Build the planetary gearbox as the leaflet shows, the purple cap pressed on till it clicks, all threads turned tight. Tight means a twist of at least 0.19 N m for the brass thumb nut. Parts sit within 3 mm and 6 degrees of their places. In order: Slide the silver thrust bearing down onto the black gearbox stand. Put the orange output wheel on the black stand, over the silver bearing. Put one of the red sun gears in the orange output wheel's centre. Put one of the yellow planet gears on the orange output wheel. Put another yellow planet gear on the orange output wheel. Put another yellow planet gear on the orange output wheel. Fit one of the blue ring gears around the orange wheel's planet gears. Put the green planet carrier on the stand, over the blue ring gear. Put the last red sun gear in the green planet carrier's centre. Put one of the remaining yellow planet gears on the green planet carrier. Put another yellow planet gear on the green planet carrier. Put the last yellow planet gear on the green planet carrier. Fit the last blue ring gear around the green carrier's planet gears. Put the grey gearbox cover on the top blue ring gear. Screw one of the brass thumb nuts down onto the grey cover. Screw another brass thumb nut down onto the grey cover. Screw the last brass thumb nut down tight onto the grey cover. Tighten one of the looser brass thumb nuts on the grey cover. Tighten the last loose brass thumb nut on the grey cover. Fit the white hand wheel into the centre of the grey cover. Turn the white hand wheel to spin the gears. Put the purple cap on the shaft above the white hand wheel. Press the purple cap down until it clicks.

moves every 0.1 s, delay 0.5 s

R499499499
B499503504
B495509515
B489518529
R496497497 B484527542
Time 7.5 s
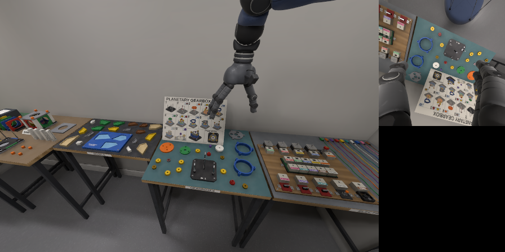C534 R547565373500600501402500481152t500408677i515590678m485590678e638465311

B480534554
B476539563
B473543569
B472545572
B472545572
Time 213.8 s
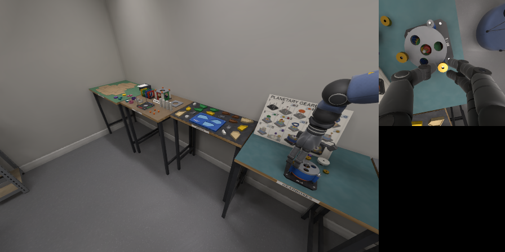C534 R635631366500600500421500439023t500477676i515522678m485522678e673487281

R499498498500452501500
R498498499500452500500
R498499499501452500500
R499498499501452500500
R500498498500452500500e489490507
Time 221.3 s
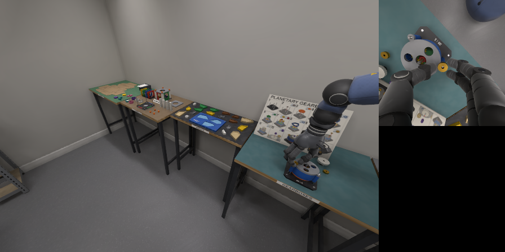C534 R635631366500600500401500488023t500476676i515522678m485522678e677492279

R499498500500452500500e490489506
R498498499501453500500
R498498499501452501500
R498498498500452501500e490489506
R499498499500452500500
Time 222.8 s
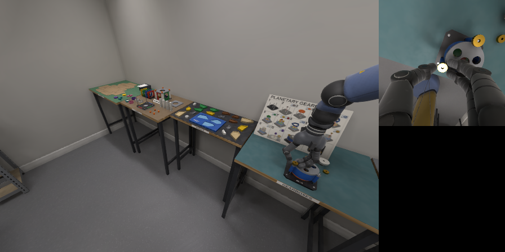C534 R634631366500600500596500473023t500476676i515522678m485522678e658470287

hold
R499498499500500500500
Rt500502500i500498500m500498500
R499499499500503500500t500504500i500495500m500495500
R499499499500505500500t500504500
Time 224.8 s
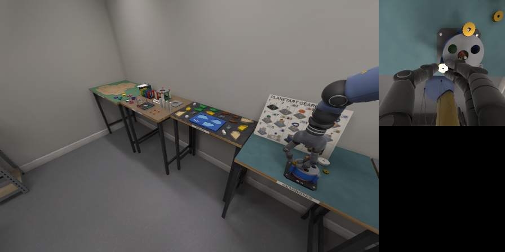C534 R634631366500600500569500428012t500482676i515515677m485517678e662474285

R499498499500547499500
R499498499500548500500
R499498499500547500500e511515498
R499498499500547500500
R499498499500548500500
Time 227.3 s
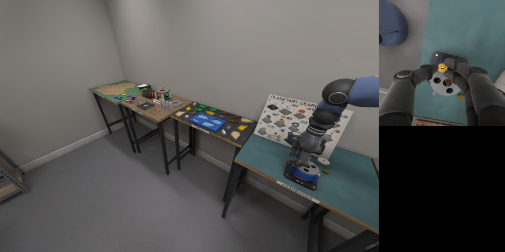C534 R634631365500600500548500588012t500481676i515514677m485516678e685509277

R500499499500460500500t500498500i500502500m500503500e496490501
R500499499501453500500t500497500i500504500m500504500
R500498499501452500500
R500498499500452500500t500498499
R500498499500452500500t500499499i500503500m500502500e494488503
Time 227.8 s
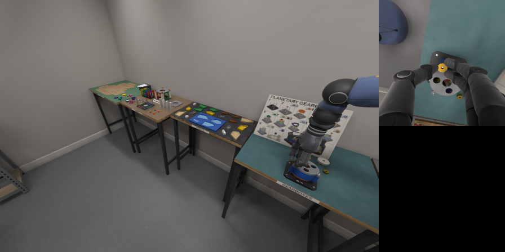C534 R634631365500600500539500592013t500480677i515515678m485516678e685509276

R500498500500452500500
R500498499500452500500
R500499500500452501500i500502500e494490502
R500499500501452501500
R499498500501452500500
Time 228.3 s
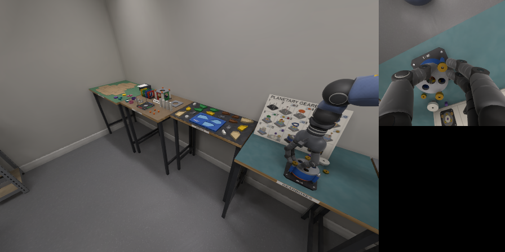C534 R635631365500600500452500588021t500476677i515519678m485520678e682503277

R499497499501452500500
R499498499500453500500e492488505
R499498500500452500500
R499499500500452500500
R499499500501452500500
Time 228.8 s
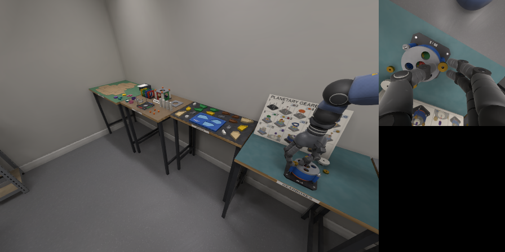C534 R635631366500600500401500515023t500476676i515522678m485522678e678495278

R499498499501453500500e491489504
R498498499500453501500
R498498499500452501500
R498498499501452500500e491489505
R498498499501452500500
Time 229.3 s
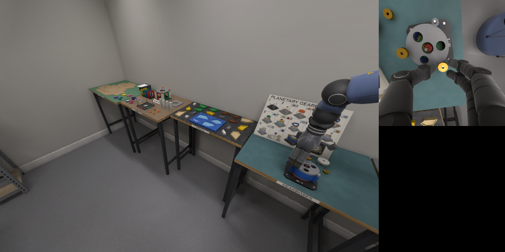C534 R635631366500600500428500431023t500476676i515522678m485522678e674488281

R499498499500452500500
R499498498500453500500e490490505
R498498499501453501500
R499498498501452501500e490490505
R500498498500452500500
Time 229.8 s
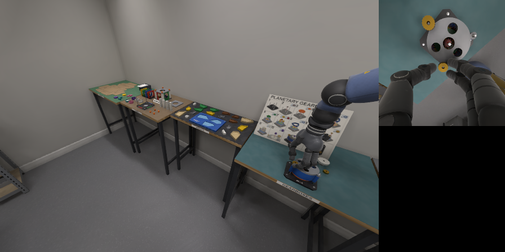C534 R634631366500600500511500401023t500476676i515522678m485522678e668480283

R499498498500452500500
R498499499501452501500
R499498498501452501500
R500498497500452500500e486490508
R499498498500453500500
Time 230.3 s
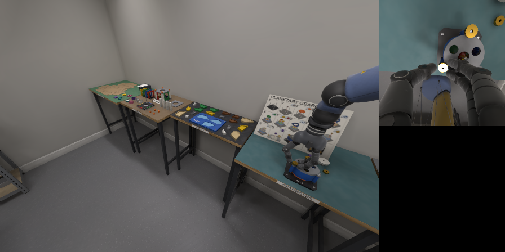C534 R634631366500600500585500447023t500476676i515522678m485522678e661473286

R499498499500468500500
hold
R500499498
R499499498501500500500
R499498499
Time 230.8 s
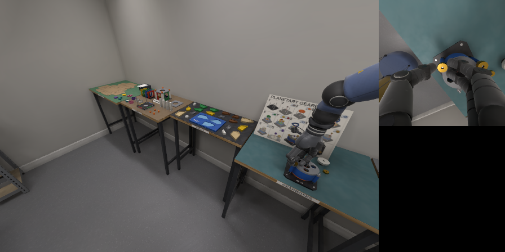C534 R634631366500600500593500536023t500476676i515522678m485522678e654467289

R499498499500500500500t500501500i500498500m500497499
R499498499500502500500t500504500i500495500m500495499
R499498499500505500500m500495500
R499498499500507500500t500504500i500495500m500496500
R499499499500508500500t500501500i500495500m500500501
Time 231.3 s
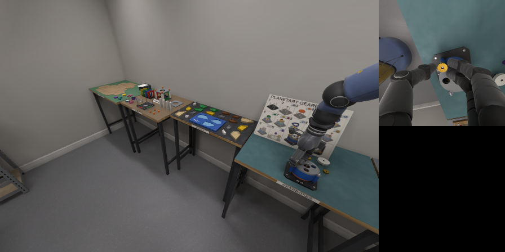C534 R634631365500600501585500553023t500476676i515522678m485522678e651465289

R499499499500521500500t500499500i500495500m500501500
R499499500500538500500t500501500i500499500m500498500e511511499
R499499500500546500500t500505498i500498498m500495498
R499499499500547500500t500509497i500496497m500492497
R499498499500547500500t500509497i500495498m500491497
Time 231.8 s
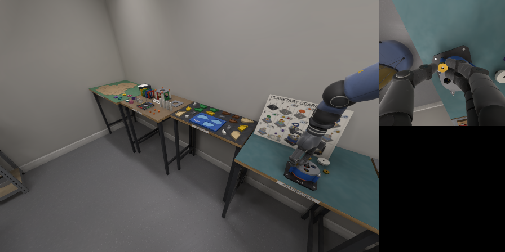C534 R634631365500600500589500546015t500480676i515517678m485518678e652465289

R499498499499547499500
R499498499499548499500i500495498e512514500
R499498500500548500500
R499498499500547500500
R499498499500547500500e512514498
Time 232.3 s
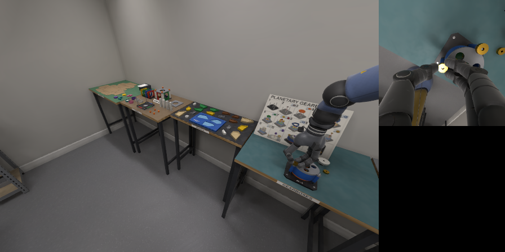C534 R634631366499600501597501474012t500481676i515514677m485518678e658470286

R499498499500548499500
R499498499499548499500
R499498499499548500500
R499499499500547500500
R499498499500547500500e510515497
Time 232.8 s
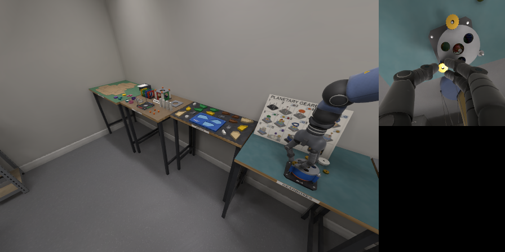C534 R634631366499600500539501408011t500482676i515514677m485517678e665477283

R499498499500547500500
R499498500500548499500
R499498500500548499500
R499498499500547500500
R499498499500548500500e509514498
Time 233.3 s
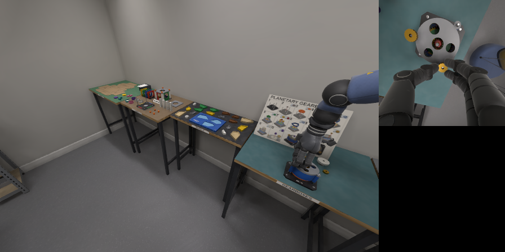C534 R635631366500600500451500413011t500481676i515514677m485517678e671484281

R499499500500548500500
R498498500500548500500
R498498500500547500500
R499498500500547499500e506513500
R499499500500547499500
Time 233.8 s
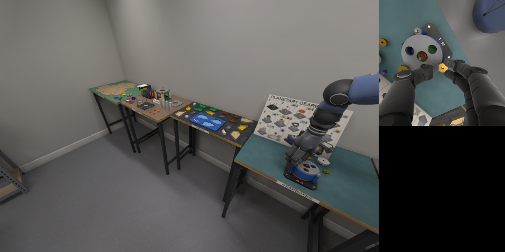C534 R635631366500600500401500484011t500481676i515514677m485517678e676492279

R499499500500547500500
R499498500500548500500t500509497i500496500
R499498500500548500500e506513500
R498499500500548500500
R498499499500548499500
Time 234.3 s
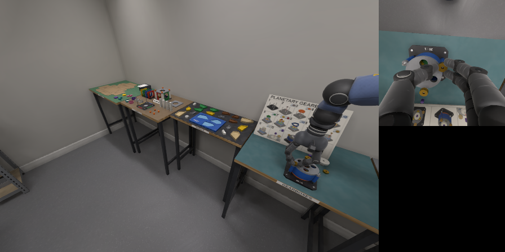C534 R635631365500600500427500568011t500481676i515513676m485516678e680499278

R499499499500547499500
R499499500500535500500
R499499500500516500500
R499499499
hold
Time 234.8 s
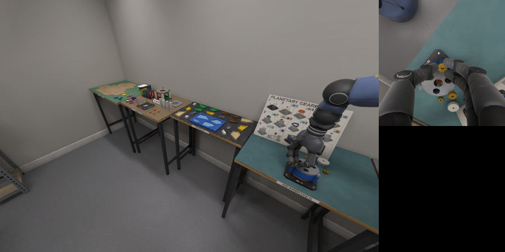C534 R634631365500600500509500600011t500481676i515513677m485516678e684506277

Ri500497499
Rt500504499i500499500m500497499
Rt500499500i500501500m500501500
Rt500498500i500502500m500502500
Rt500497500i500503500m500503500
Rt500496500i500504500m500503500
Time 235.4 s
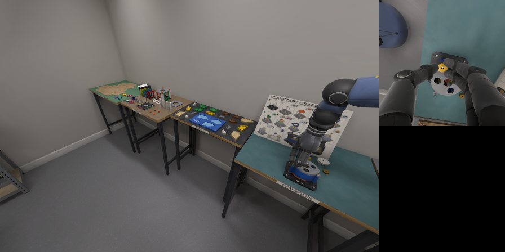C534 R634631365500600500548500588010t500481676i515513677m485516678e686510276

Rt500495500i500509500m500505500
Rt500497500i500509500
R499497499t500499500m500502500
R500491499500497500500i500502501
R502481499500493500500e496487494
R506479499500482500500
R511486500500467500500
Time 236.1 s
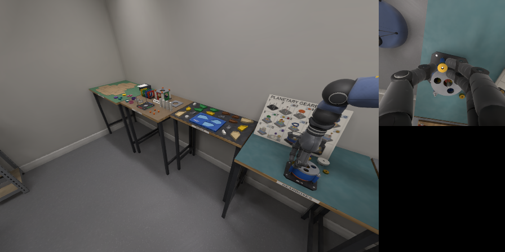C534 R634631365500600500548500588022t500475677i515519677m485522678e686510276

R515494500500459500500
R516496500500458500500
R516496500501458500500e495488495
R515497500501457500500e495487495
R515497499500457500500e495488497
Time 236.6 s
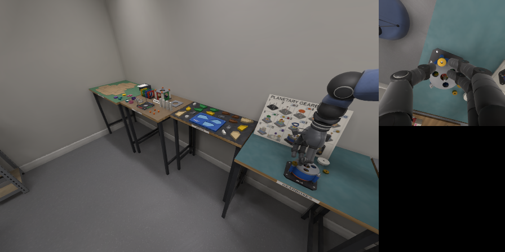C534 R636625365500600500529500596025t500475677i515523678m485523678e684504274

R515498500500457500500e495490499
R516498500501457500500e494489499
R516499499501456500500
R515498499501456500500
R515498500500455500500
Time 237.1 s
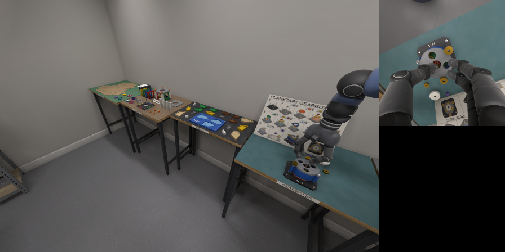C534 R645624366500600500450500587025t500475677i515523678m485523678e681497271

R516500500500455499500
R517501500501455499500e491487504
R516502499501455500500e491488504
R516501499501456500500e491489506
R516503500501456500500
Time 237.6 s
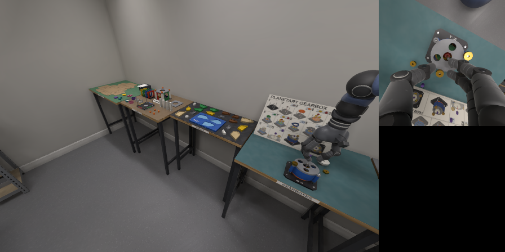C534 R654624366499600500402499521025t500475677i515523678m485523678e678490269

R516505500501455500500
R516508499500455500500
R516510499500455500500
R516512500501455500500e492496516
R517515500501454500500e493498518
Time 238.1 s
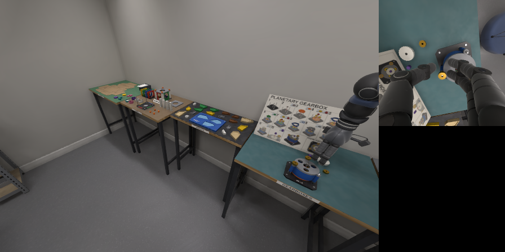C534 R664625367500600500420500440025t500475677i515523678m485523678e672482271

R517518499501453500500e494501520
R517519499501453500500e494502521
R516518500501455500500
R514516499501461500500
R510512499501470500500
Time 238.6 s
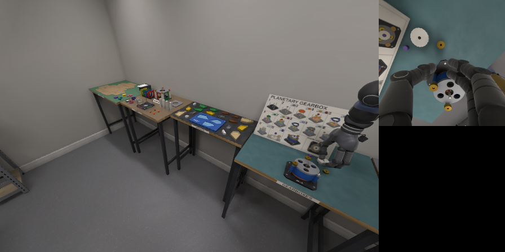C534 R673632367500600500494499400025t500475677i515523678m485523678e667477278

R505505499501484500500
hold
hold
hold
R500504499
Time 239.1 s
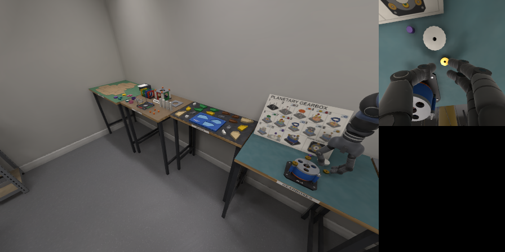C534 R682643367500600499568500427025t500475677i515523678m485523678e663477288

R500509498
R500513498
R499513498
R499507499
hold
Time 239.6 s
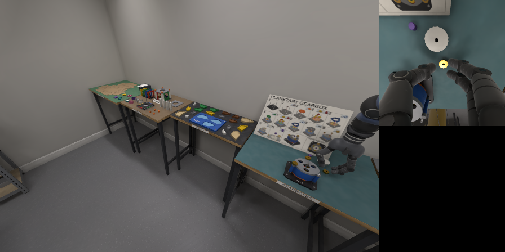C534 R683644368500600500574500433025t500475677i515523678m485523678e662477290

R499500499
hold
Rt500504500i500496500m500496500
Rt500505500i500495500m500495500
Rm500495500
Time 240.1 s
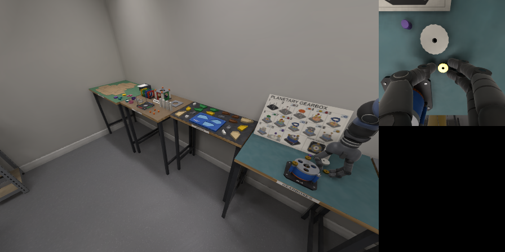C534 R683650367500600500574500433025t500475676i515523678m485523678e664481292

Rt500505500i500495500m500495500
Rt500505500i500495500m500495500
Rt500499500i500495500m500499500
Rt500502499i500499499m500498499
Rt500505498i500497498m500496498
R499499499t500509497i500496498m500495498
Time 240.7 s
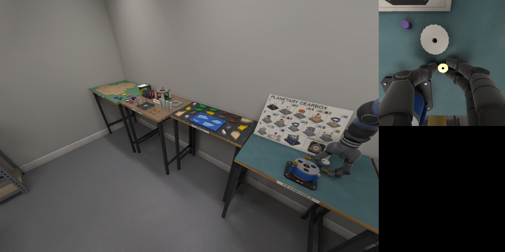C534 R683650368500600500574500433017t500479677i515519678m485519678e665481292

R499497498t500508497
R499493498500499500500
R496483497500496500500m500495498
R491474495500492499500t500506498
R484465492500486500500
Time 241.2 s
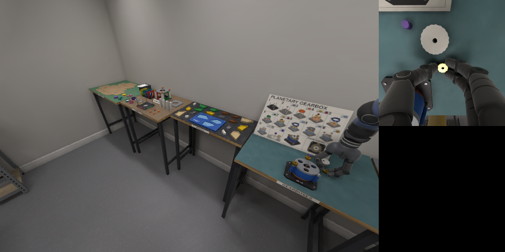C534 R683650368500600500574500433014t500480677i515516678m485517678e665481292

R479460488500480500500
R473461484500474500500e490477477
R468467481500470500500e503489467
R466478481500467501500e509498468
R467487481499467501500e507500479
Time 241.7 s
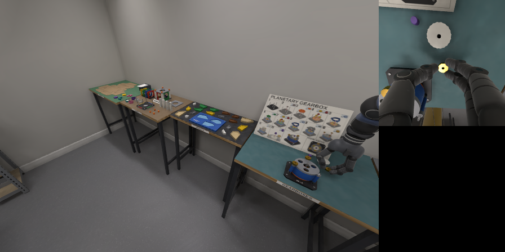C534 R681642366500600500580500440013t500481676i515517678m485517678e661476289

R467493482499467500500e498495490
R468498483499470500500e501499492
R476504487499479501500e513512492
R487509492500487501500e516515498
R495507496
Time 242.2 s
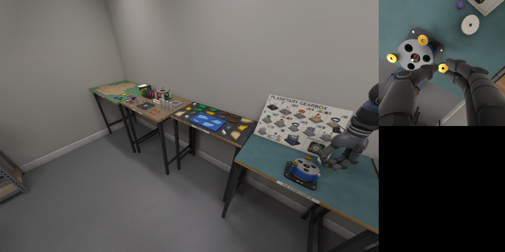C534 R665626357500600501600500490013t500481676i515516678m485517678e657464275

hold
R498498499
hold
R499499499500500500500
R499501499
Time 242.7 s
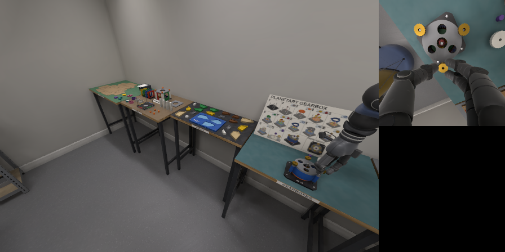C534 R653628351500600500595500531013t500481676i515516678m485517678e659465269

R499502499499500499500
R499502499
R499503499
R499503498
R499503498501503500500
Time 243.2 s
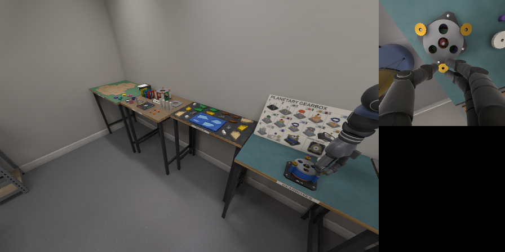C534 R653628351500600500595500531013t500481676i515516678m485517678e660465269

R499501499501520500500
R499499500500538500500
R499500500499546500500
R499499500499548499500
R499499500500548499500
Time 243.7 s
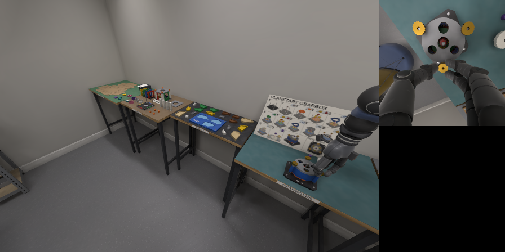C534 R653631350501600499595499531013t500481676i515517678m485517678e660467271

R500499500500547500500e512515496
R500499500500547500500
R500499500500548499500
R500499500500548500500
R500499499500548500500
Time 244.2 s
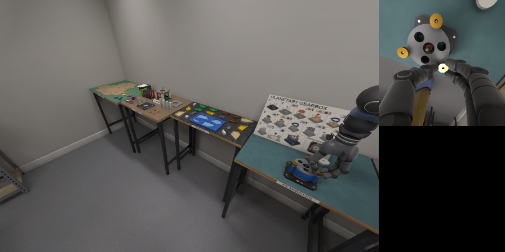C534 R653631351500600499590499457013t500481676i515516678m485517678e666472269

R500499499499548500500
R500499499499548500500e510514497
R500499499500548500500
R500499499500548499500
R500499498499547499500
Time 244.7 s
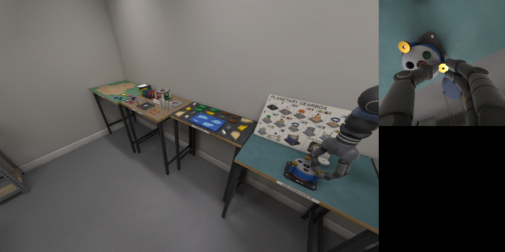C534 R653631351499600500522500403013t500481676i515516678m485517678e672479264

R499499498499548500500
R499499498500548500500
R499499498500548500500e507512495
R499499498500547500500
R499499498500547499500
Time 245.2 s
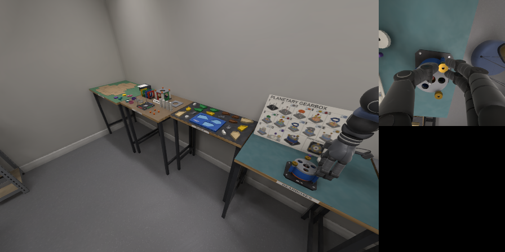C534 R654631351499600500436499423013t500481676i515516678m485517678e677486261

R499499498499548500500
R498499499499548500500
R498499498500548500500
R498499499500548500500
R498499499500548500500
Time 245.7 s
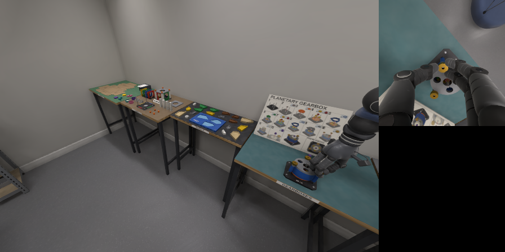C534 R654631351499600502400499503013t500481676i515516678m485517678e681492257

R498498499500547499500e504509501
R498498499499548499500
R498499499499547500500
R498499499500547500500
R498498499500548500500
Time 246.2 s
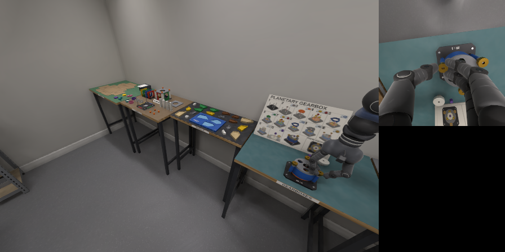C534 R654631350500600502441498581013t500481676i515516678m485517678e685499255

R498498500500547500500
R498499500500531499500
R499499499500512499500
hold
R499498499
